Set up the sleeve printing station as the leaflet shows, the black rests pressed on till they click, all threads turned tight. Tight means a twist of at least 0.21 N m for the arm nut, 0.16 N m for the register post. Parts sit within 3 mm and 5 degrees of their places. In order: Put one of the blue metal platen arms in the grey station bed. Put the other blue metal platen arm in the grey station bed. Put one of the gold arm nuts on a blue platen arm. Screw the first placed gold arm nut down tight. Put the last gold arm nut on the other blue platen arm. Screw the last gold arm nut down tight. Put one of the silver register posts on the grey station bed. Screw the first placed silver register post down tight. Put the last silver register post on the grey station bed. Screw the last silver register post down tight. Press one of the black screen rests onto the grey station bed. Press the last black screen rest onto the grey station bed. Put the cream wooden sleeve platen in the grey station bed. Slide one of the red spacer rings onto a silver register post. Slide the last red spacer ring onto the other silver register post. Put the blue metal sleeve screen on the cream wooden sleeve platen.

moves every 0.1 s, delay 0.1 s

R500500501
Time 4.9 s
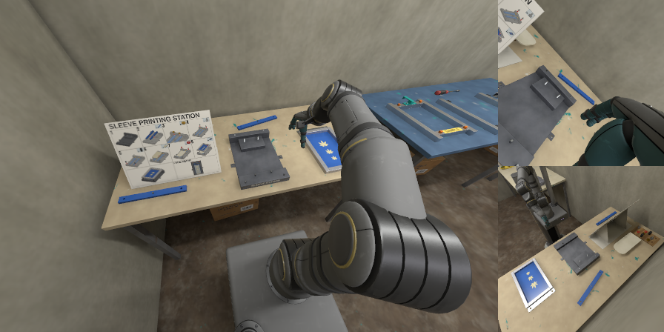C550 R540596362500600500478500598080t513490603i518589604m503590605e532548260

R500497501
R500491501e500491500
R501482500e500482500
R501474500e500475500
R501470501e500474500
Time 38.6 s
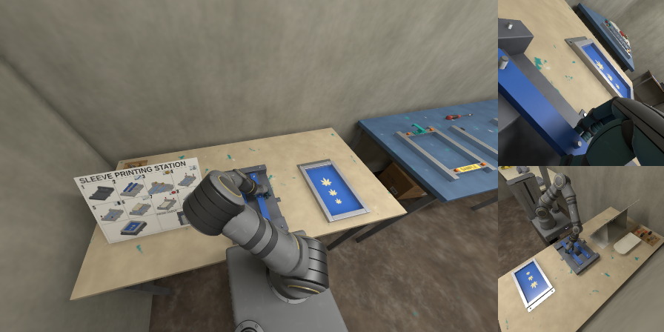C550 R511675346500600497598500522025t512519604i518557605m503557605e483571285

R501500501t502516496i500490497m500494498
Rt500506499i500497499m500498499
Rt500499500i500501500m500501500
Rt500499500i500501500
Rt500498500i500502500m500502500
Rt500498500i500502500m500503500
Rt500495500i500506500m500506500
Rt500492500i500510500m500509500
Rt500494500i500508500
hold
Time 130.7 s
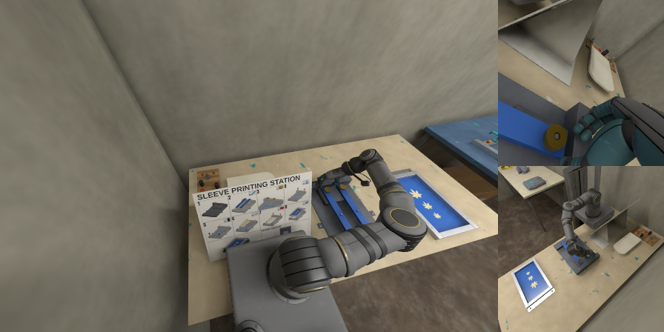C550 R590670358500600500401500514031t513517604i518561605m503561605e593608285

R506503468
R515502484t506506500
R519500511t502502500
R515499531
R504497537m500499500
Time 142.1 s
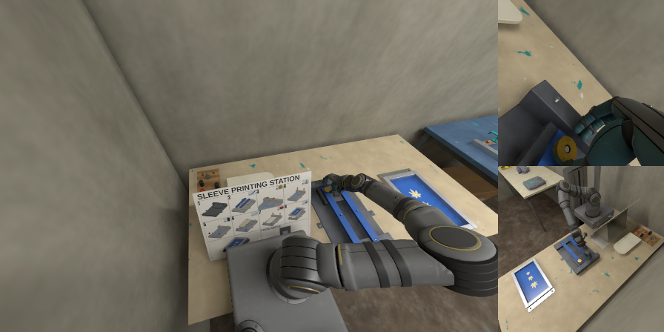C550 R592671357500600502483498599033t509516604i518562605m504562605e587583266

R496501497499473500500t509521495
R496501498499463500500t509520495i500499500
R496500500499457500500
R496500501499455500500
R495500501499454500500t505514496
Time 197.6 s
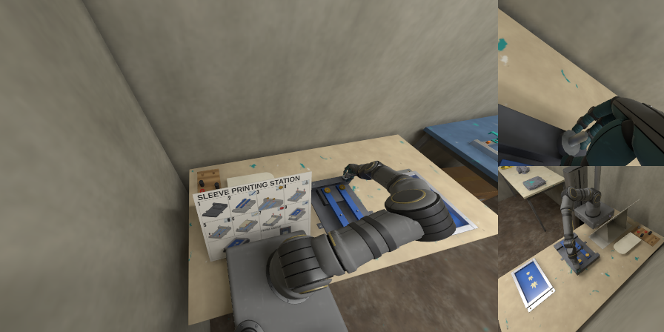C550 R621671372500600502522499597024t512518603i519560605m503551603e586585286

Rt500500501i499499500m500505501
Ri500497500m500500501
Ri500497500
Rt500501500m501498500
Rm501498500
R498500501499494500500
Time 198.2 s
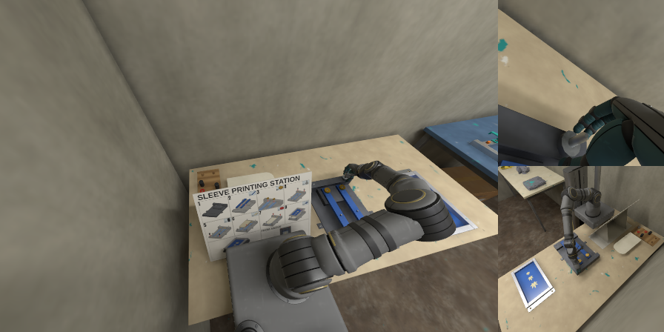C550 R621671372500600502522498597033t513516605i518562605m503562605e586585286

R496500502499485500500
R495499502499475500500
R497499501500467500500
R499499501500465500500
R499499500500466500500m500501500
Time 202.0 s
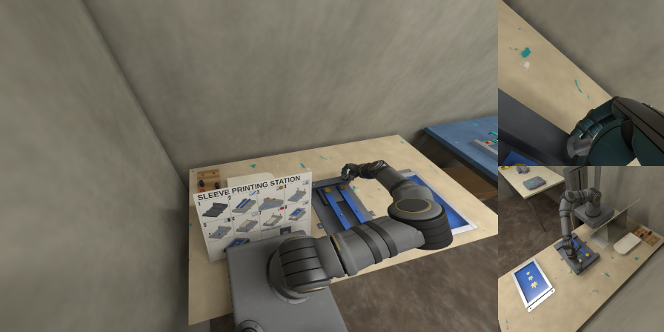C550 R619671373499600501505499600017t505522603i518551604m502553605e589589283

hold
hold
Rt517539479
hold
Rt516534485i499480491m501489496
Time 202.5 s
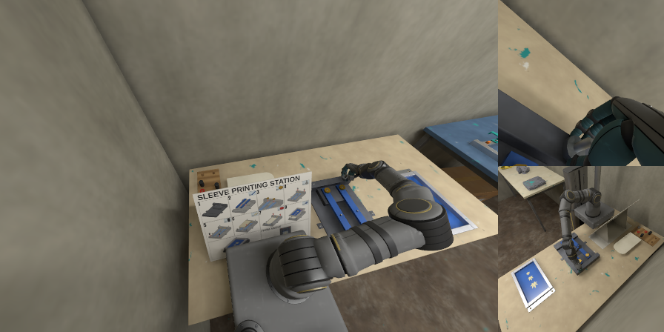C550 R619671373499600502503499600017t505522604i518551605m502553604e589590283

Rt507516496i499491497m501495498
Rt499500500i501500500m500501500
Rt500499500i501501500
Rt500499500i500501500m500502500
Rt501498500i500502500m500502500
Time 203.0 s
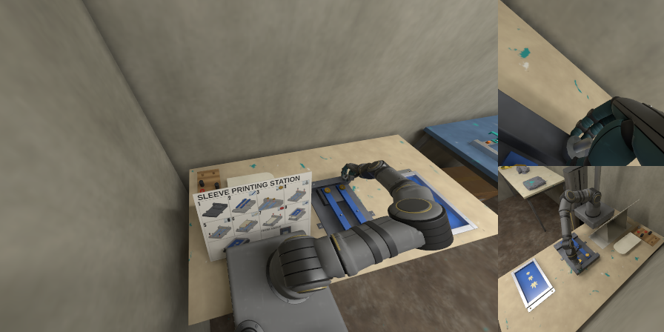C550 R619671373499600501504499600021t504520604i518553605m502554605e589590283

Rt501496499i500504499m500505500
Rt505492500i500511500m500512501
Rt506493501i500514500m501515501
Rt506496501i500508501m501514501
Rm501505500
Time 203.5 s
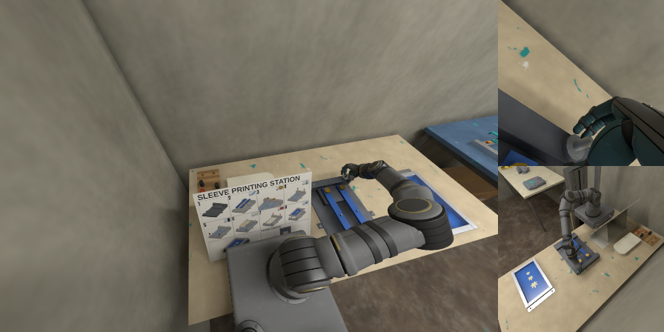C550 R619671373499600501504499600041t509512604i518565605m503567605e589590283

Rt502501500m500498500
Rm500495500
Rt501501500
hold
hold
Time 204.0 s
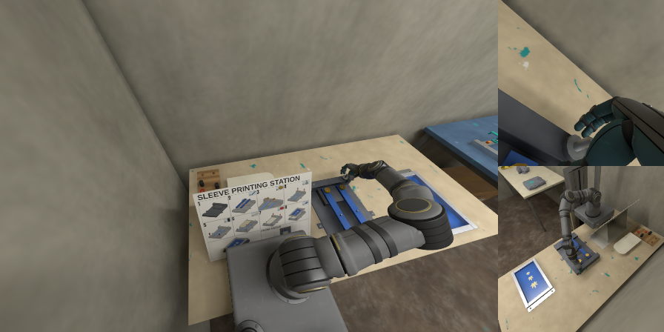C550 R619671373499600501504499600040t512513604i518566606m503566605e589590283

R499499501
R499489501500499500500
R496476502500498500500
R480472505500492500500
R458477509500483500500
R439487514500476500500
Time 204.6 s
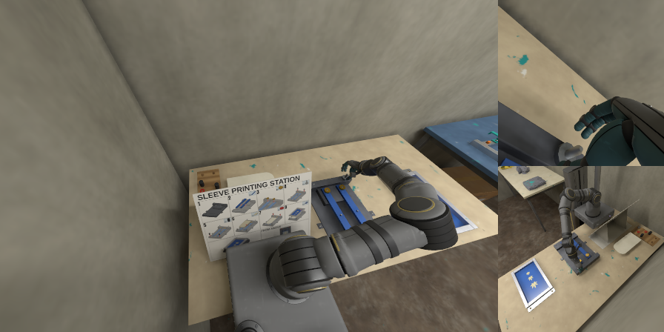C550 R615664374499600501498499600040t512513604i518566606m503566605e587585282

R430495516500472500500
R426500515500471500500
R425501513499471500500
R424501510500473500500
R424502507500474500500
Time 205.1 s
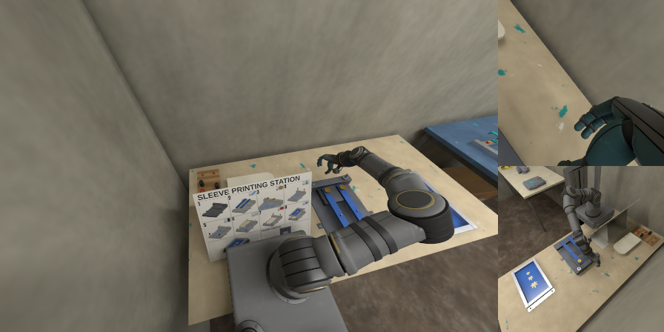C550 R583662380499600500456499590040t512513604i518566606m503566605e585584287

R424501505500476500500e495503517
R424501503499477500500e493503520
R424501502500478501500e491502522
R424501500500478501500e488501525
R424501496500478500500e486501525
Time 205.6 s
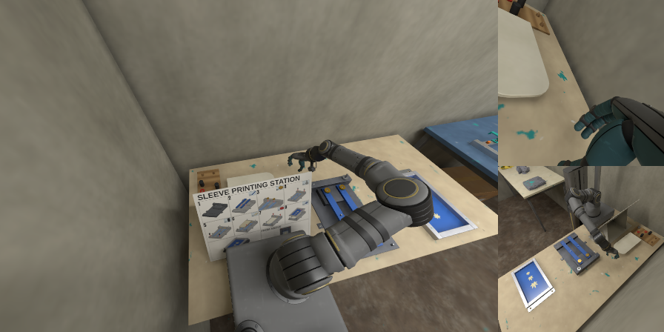C550 R549663382499600500426500568040t512513604i518566606m503566605e582585297

R425501492500478500500e484501525
R425501487500478500500e483500524
R426501483500479500500
R427501480500479500500
R428501478500479500500
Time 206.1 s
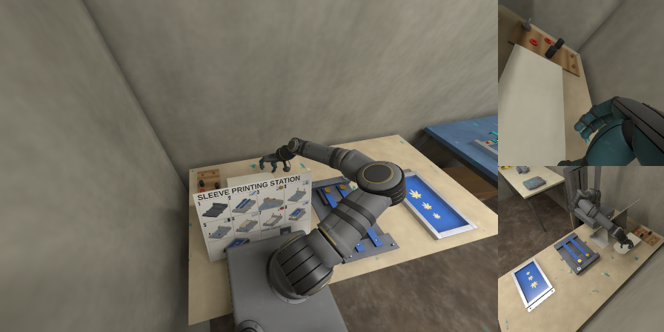C550 R518663378500600500409500542040t512513604i518566606m503566605e575585306

R428501476500479501500
R429501474500479501500
R430501472500478501500
R431501470500477500500
R433501466500476500500
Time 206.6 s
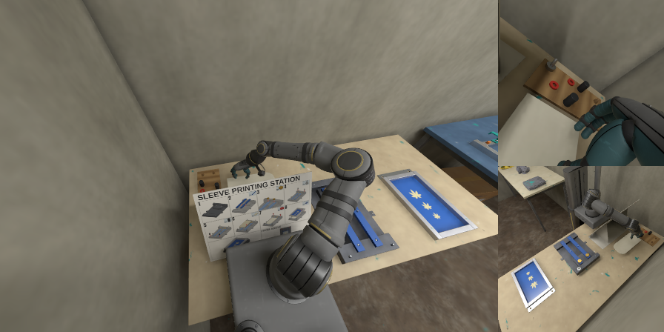C550 R485664367500600500400500510040t512513604i518566606m503566605e563585317

R435501463500475500500e461513524
R439501463500476500500
R444502465500477500500
R452501469500480501500
R459501472500482501500
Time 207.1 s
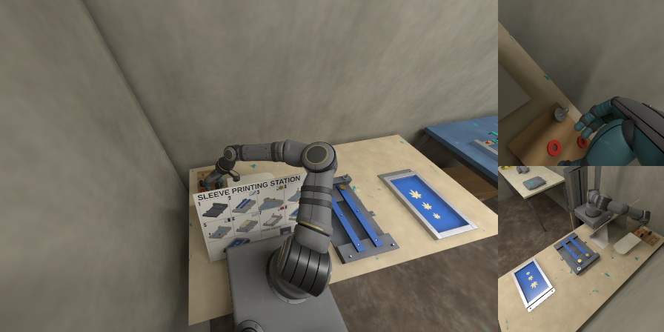C550 R456665351501600500404501472040t512513604i518566606m503566605e546590327

R470506479500487501500
R480512486500491500500
R490512493
R496507498
hold
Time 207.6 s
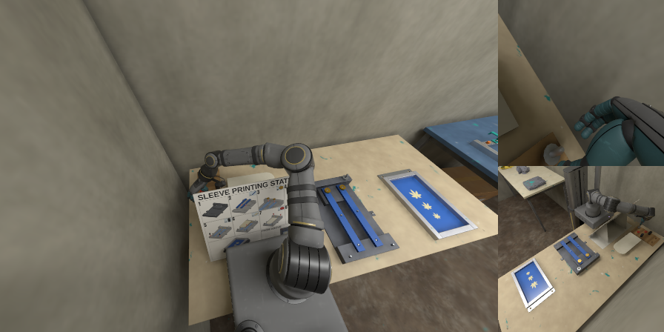C550 R443668342500600500411500454040t512513604i518566606m503566605e534595331

hold
hold
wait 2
R502499500
hold
hold
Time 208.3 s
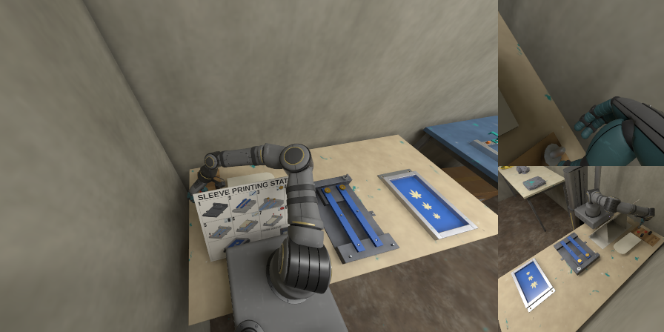C550 R443669342500600500411500454040t512513604i518566606m503566605e534595331

hold
R500503500
R500507501
R500514501
R500520501
R500524500
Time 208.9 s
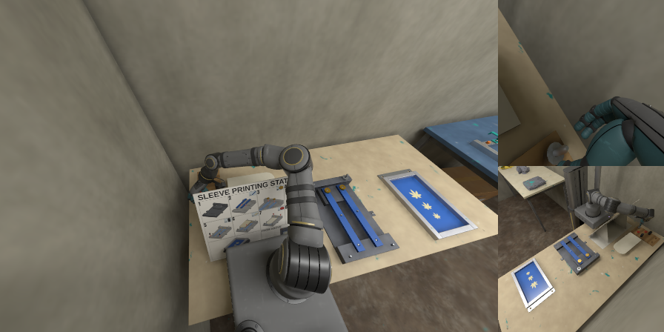C550 R443671342500600500411500454040t512513604i518566606m503566605e533596331

R501524500
R501518500
R501511500
hold
R500501500
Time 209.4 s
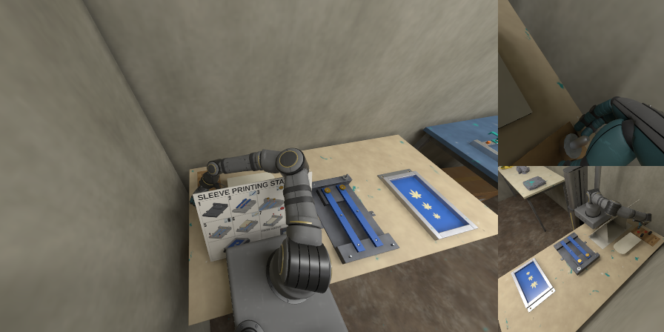C550 R443680342500600500411500454040t512513604i518566606m503566605e532601333

hold
hold
Rt500505500i500494500m500495500
hold
Rm500495500
Rt500504500i500494500m500495500
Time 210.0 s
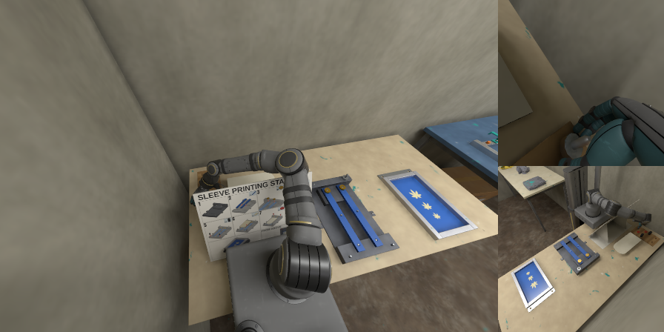C550 R443681342500600500411500454031t513517604i518561606m503561605e532601333

Rt500504500i500494500m500495500
Ri500494500m500495500
Rt500504500i500493500m500495500
Rt500499500i500498499m500495500
Rm500495500
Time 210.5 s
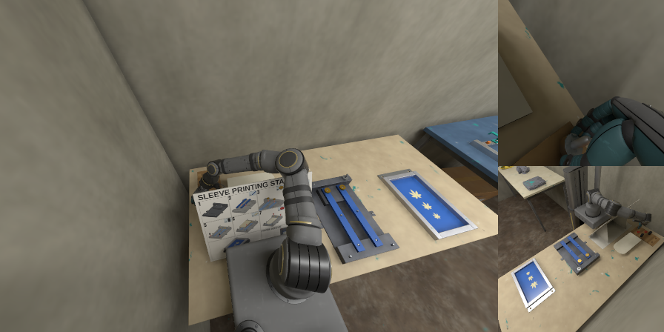C550 R443681342500600500411500454023t513519605i518556606m503555606e532601333

Rt500505499i499495498m500499499
Rt501511498i499493499
Rt501514497i499491498m500499499
Rm500498499
Rt501508498i500494498
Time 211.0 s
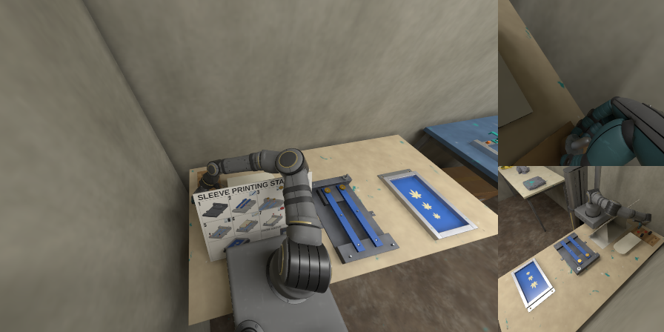C550 R443681342500600500411500454021t512520604i518554606m503554605e532601333

hold
hold
hold
hold
R501492501
R502480501
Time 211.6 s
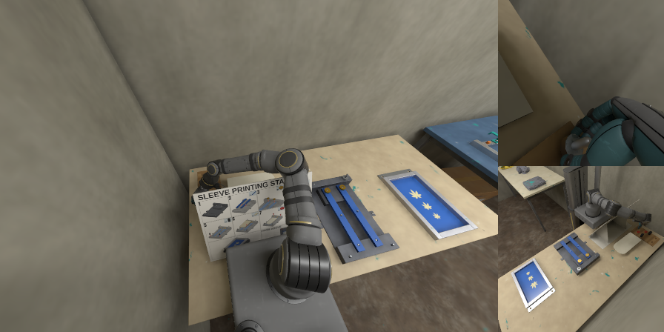C550 R443681342500600500411500454021t512520604i518554605m503554605e532601333

R513471507
R530472517500501500500e528489495
R547479529500503501500t501510498
R558487535500504500500t501511498i499493498
R563493537500504500500t501512497i499492498m500497499
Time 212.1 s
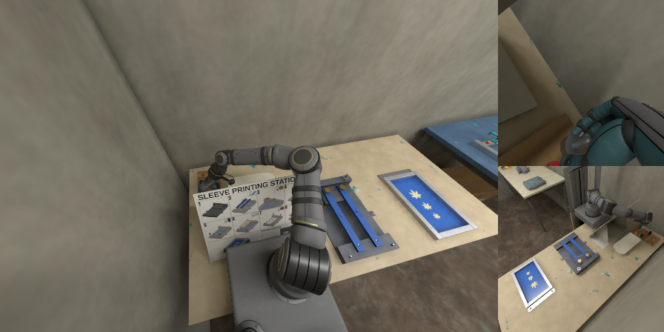C550 R457670351500600500410500456021t512520604i518554605m503554605e545597330

R566495536500504500500
R567496534500504500500
R569496531500504500500t501511498
R569496527499504499500e533505484
R571496524500504499500
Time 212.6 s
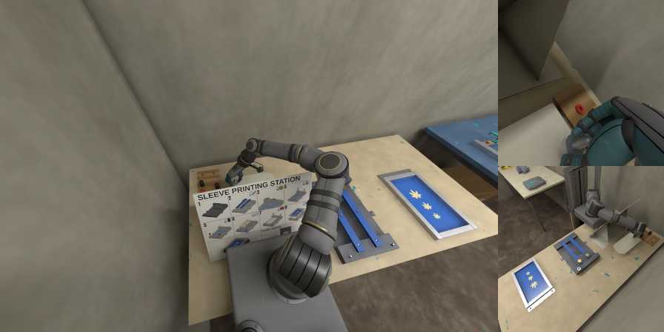C550 R484669364499600500408499462021t512521604i518555605m503554605e558597325

R572496520500504499500
R573496516500505500500
R574496510500505500500
R574496505500504500500
R575496501500504499500e524501476
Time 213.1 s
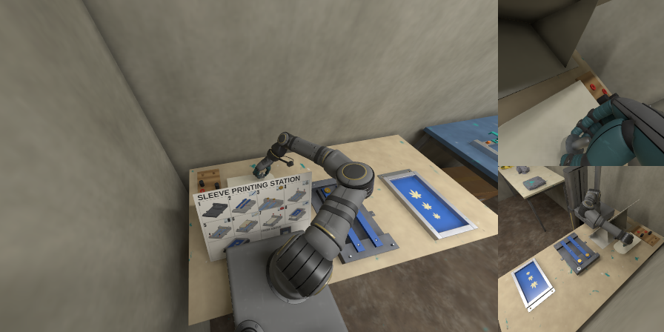C550 R517667372499600500405499468021t512521604i518555605m503554605e572598316

R574496497499504499500e522502476
R574496494499504499500e520502476
R573496490500504500500e518500476
R570496488500504500500e516501477
R565496487500504499500e513502480
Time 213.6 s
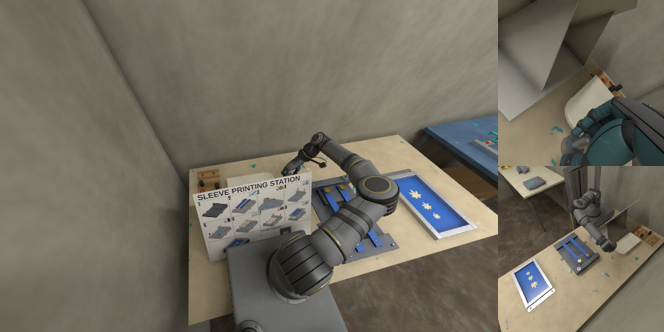C550 R554665369499600500403499475021t512521604i518555605m503554605e583599303

R557497487499503499500
R550497488499503499500
R540501491
R528507494500501500500
R516510496500501500500
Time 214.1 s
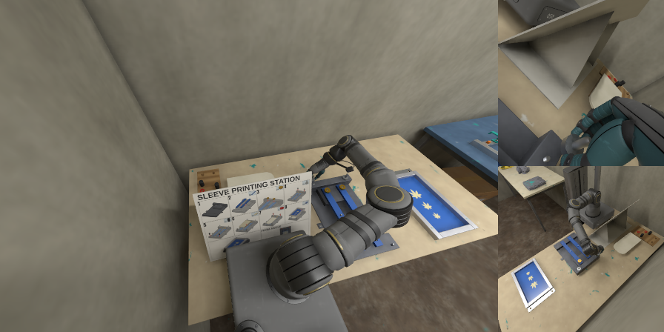C550 R574664364500600500402499479021t512521604i518554605m503554605e586600298

R507506498
hold
Rt500508498i500494499m501498499
hold
hold
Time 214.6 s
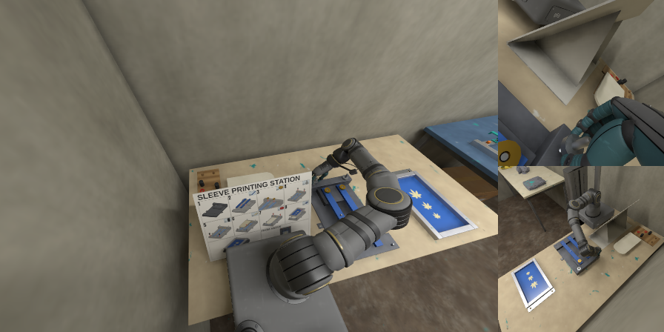C550 R578666363499600500402499480021t512520604i518555606m503554605e587601298

hold
hold
R499500501
hold
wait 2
R500502499
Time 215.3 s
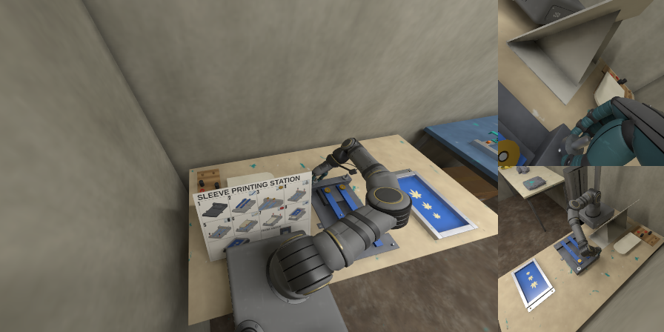C550 R577667363500600500402500480021t512520604i518555606m504554605e587601298

R500504498
R501506498
R500507499
R500507500t502508498
R499505500
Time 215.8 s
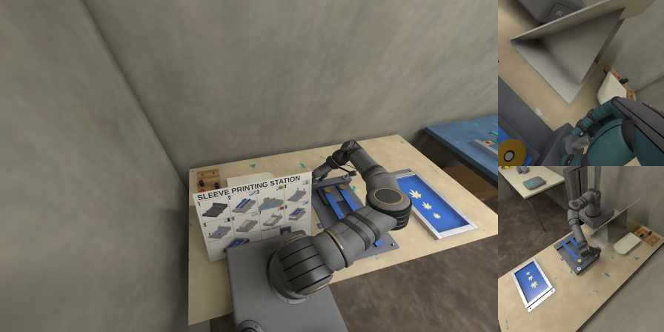C550 R578669363500600500402499480021t512520604i518555606m504554605e587602297

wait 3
R500501500t501504499i500497499m500499500
Rt500501500i500501500m500500501
Rt500499500m500501500
Rt500498500i500502500m500502500
Rt500498500i500502500m500503499
Rt500497500i500503500m500503500
Ri500504500m500505500
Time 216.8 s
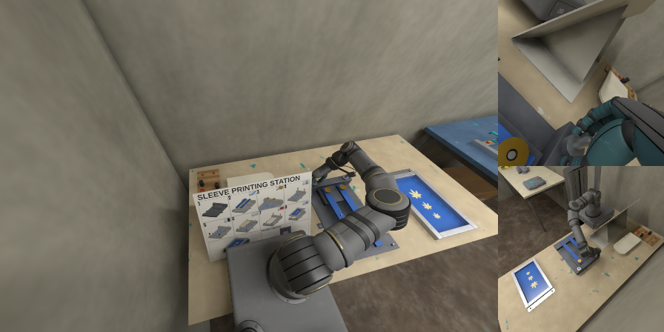C550 R578670363500600500402500480026t512518604i518557606m504557605e587603298

Rt500499500i500505499
hold
Ri499502500
Rt501501500
hold
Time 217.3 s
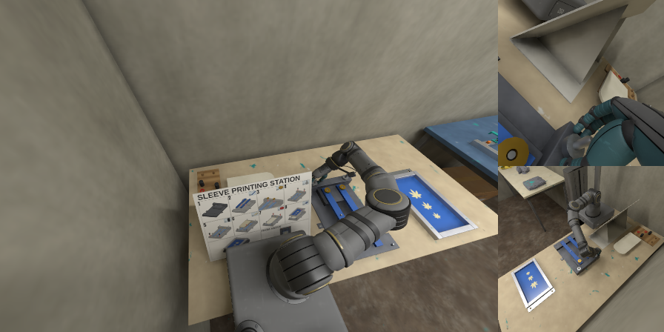C550 R578670363500600500402500480032t512517604i518562606m504561605e587603298

R499499494
R497500483
R501500480
R512500488
R515500507
R510500528
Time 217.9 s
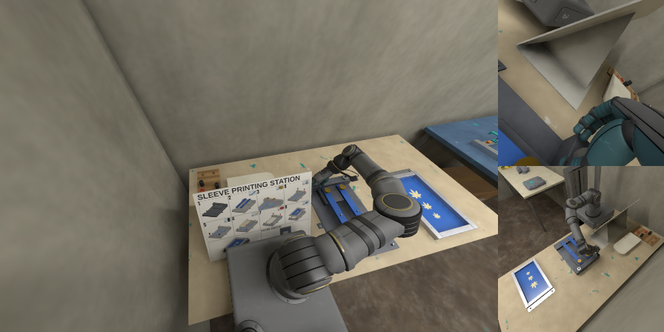C550 R579670357500600500402500480032t513517604i517562606m504561605e589601293

R497500536
R486500534
R482500518
R482500497i500496499e504495493
R489499478e513490475
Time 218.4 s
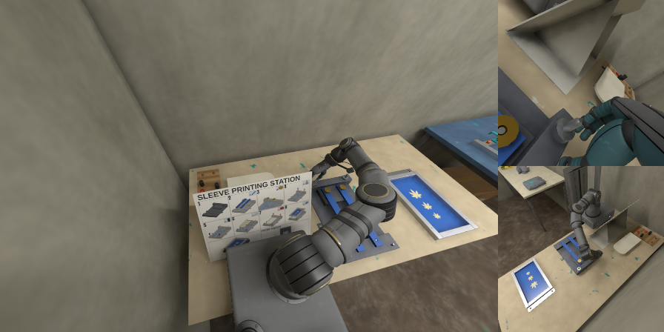C550 R576670368499600500402499480032t513517604i517562606m504562605e585604302

R501499464e517488464
R512500467i500501500e514493469
R519500480
R518499504
R510500527
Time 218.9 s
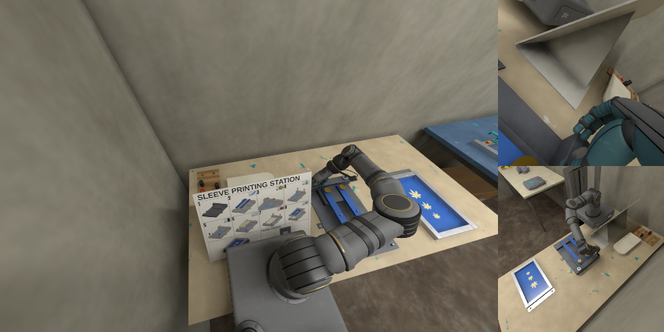C550 R579671358500600500402500480032t513516604i518562605m504561605e589603294

R497500536
R487501533
R483500518i499495499m499496499
R482500497i500496500
R489499478i500499500
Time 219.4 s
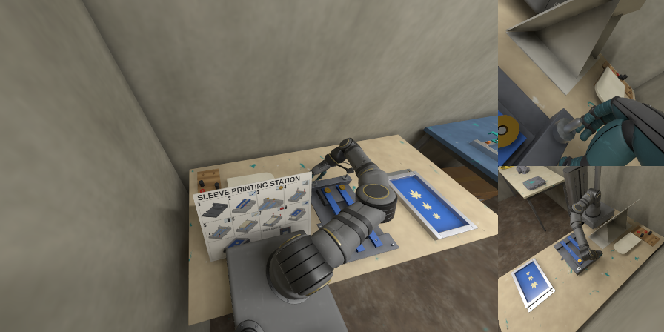C550 R577671368499600500402499480032t513517604i518563605m504562605e584606303

R500500464m500501500
R512499467
R519499480
R518499504
R510500527
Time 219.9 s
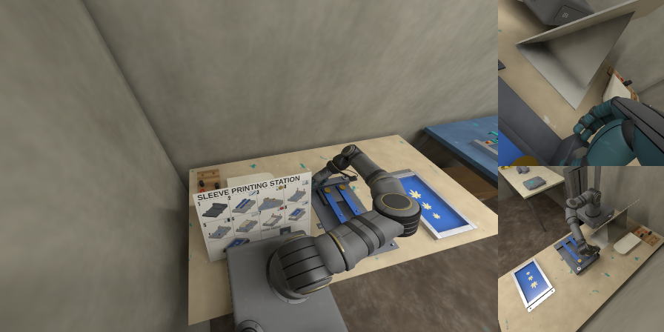C550 R578671358500600500402500480033t512516604i518562605m503562605e589601293

R497500536
R487500533m500495499
R482500518m500495500e494505512
R482501498i499496500m500498500
R489500478i500499500
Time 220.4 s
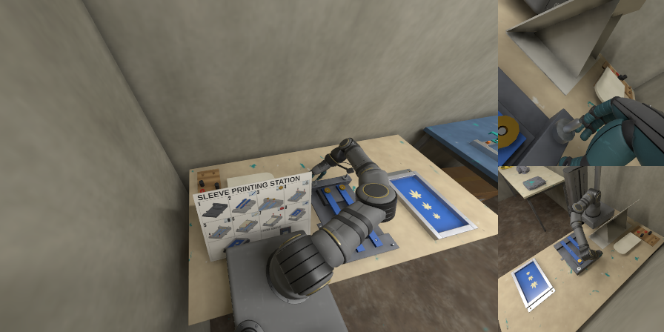C550 R577671368499600500402499479032t513517604i518563605m504562605e584605303

R501499464m500501500
R512499466
R519499480
R518499504
R511500528
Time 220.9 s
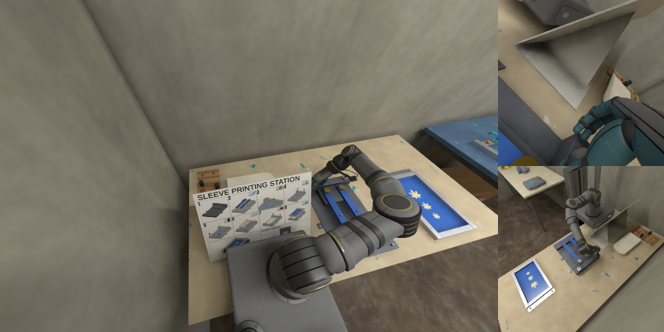C550 R578671358500600500402500480033t512516604i518561605m504562605e589601293

R498501536
R486501533m499495499
R485500523m499495499
R489500511i499495500m500498500
Ri500499500
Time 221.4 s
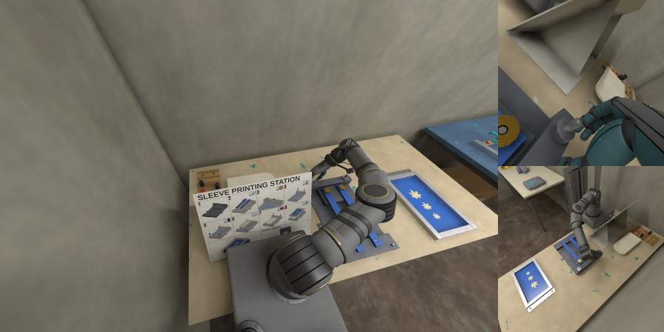C550 R578671369499600500402499479032t513517604i518563605m503562605e584606304

hold
Rm500501500
hold
R497499496
R492498487
R493498475e514490474
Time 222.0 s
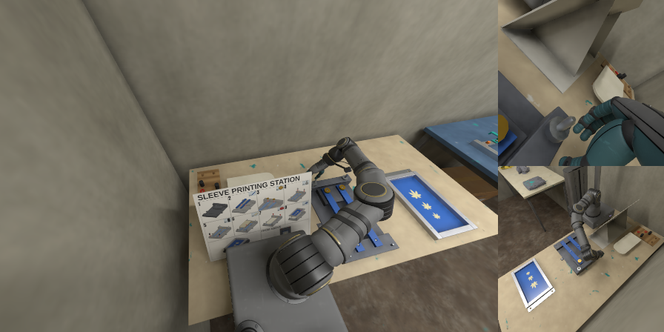C550 R576671369500600500402500480032t513517604i518561605m503562605e585605303

R501499464e517489464
R512499467
R520499479
R519499503t503504500
R511500527t501501500
